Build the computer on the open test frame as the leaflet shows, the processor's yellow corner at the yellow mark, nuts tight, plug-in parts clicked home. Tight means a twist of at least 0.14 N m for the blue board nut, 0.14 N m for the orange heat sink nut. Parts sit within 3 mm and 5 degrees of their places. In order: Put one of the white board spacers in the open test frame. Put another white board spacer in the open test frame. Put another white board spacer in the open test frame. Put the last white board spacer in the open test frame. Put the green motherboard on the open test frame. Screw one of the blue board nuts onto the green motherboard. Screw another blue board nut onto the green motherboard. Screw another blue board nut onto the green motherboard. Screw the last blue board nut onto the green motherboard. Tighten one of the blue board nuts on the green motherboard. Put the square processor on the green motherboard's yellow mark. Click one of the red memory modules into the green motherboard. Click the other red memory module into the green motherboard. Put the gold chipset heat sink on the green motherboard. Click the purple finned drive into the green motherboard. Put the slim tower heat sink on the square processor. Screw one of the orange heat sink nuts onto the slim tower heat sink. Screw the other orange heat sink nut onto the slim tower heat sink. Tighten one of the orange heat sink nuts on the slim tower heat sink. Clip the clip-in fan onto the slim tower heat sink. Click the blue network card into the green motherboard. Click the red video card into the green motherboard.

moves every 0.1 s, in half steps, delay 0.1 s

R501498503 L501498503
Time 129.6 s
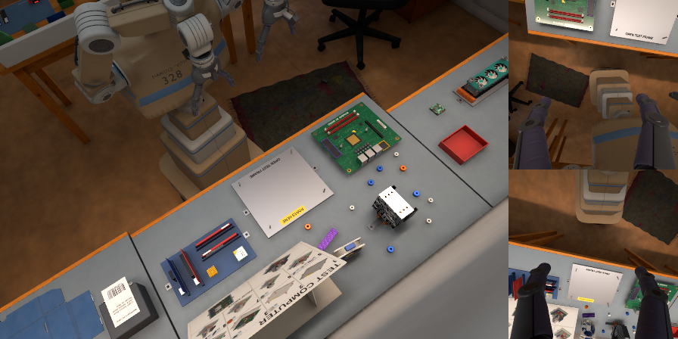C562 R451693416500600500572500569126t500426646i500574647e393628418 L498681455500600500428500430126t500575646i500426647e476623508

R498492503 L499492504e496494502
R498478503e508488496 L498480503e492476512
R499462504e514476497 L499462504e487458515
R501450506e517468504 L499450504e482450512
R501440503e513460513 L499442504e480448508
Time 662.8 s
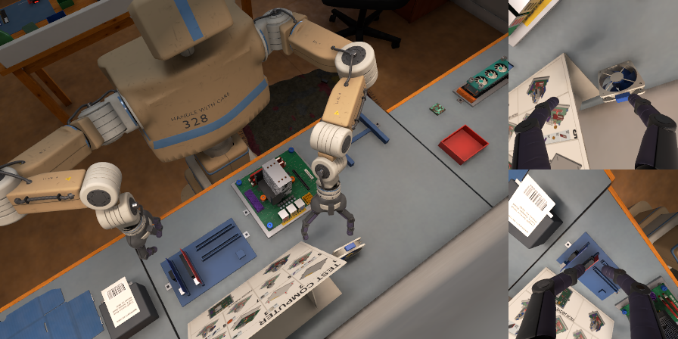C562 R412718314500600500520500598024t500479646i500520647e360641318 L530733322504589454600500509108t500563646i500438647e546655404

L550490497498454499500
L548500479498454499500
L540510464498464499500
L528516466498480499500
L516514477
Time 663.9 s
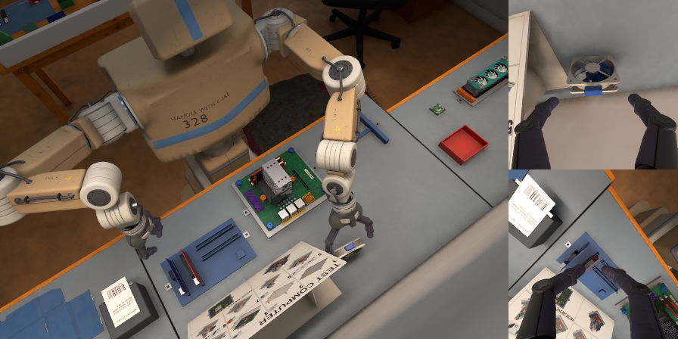C562 R412718315500600500519500598024t500479646i500520647e360640318 L545735315521588458590500544108t500563646i500438647e538660397

L499518504500498500500
L499530504
L501534503
L501528503500500500500
L499518504
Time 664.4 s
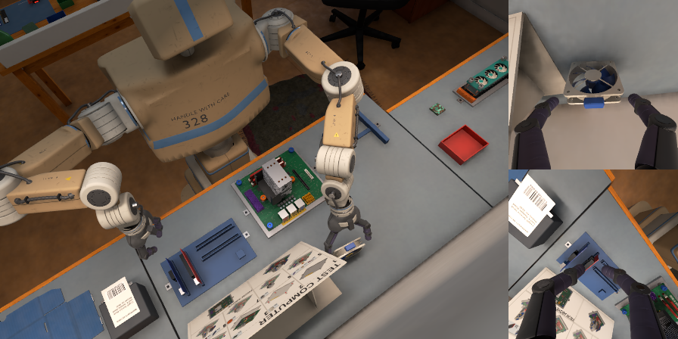C562 R412718314500600500520500598024t500479646i500520647e360640318 L545742315521588458590500545108t500563646i500438647e538663396

L499508504
hold
hold
hold
Lt500494500i500505500
hold
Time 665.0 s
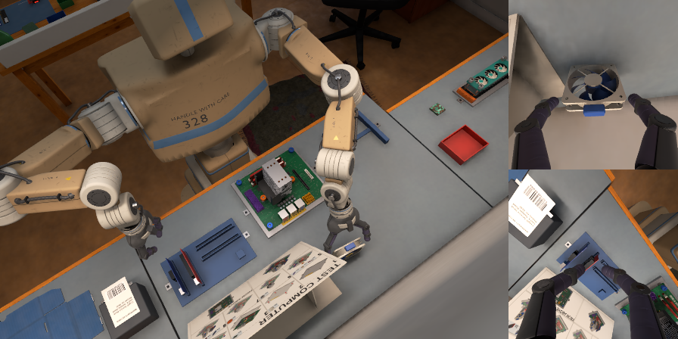C562 R412718315500600500520500598024t500479646i500520647e360640318 L545744315521588458590500545108t500562646i500438647e538665396

Li500505500
Li500505500
Lt500499500i500505500
Lt500504500i500505500
Lt500504500i500505500
Li500505500
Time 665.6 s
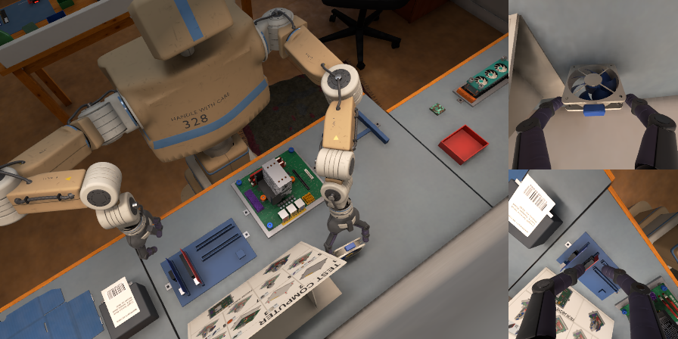C562 R412718315500600500520500598024t500479646i500520647e360640318 L545744315521588458590500545095t500558646i500447647e538665396

Li500505500
Li500505500
Li500505500
Li500505500
Lt500495500i500502500
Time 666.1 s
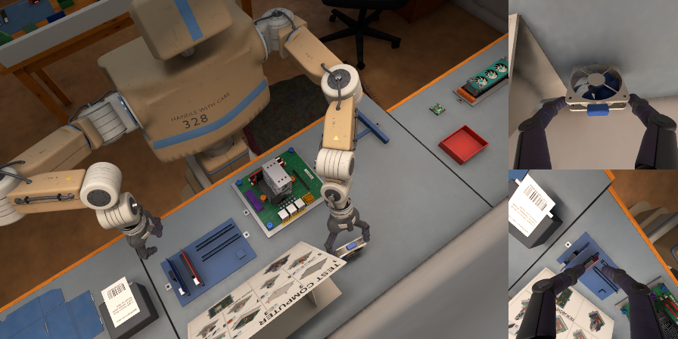C562 R412718315500600500520500598024t500479646i500520647e360640318 L545744315521588458590500545091t500561646i500453646e538665396

Lt500477500i500525497
Lt500460496i500548486
Lt500450490i500564472
Lt500452491
Lt500451489i500566470
